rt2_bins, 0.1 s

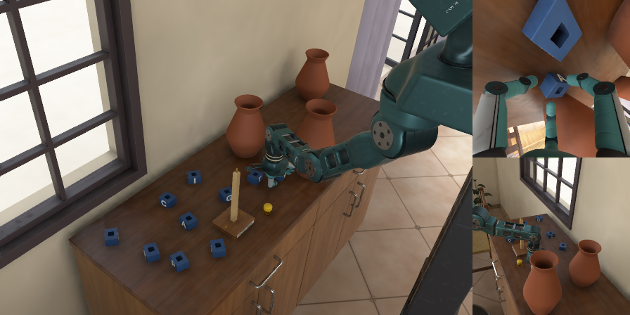R 503 -324 33, 11 -57 -82, 15 -80 58, 57, tips 0 -35 152, 33 19 153, -33 19 152. Base. Camera -46 841 1094, 42 -67 -61, -82 -56 5

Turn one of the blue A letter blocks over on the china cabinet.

0 128 128 126 128 128 128 176 128 133 128 124 126 128 132 126 128 128 128 128
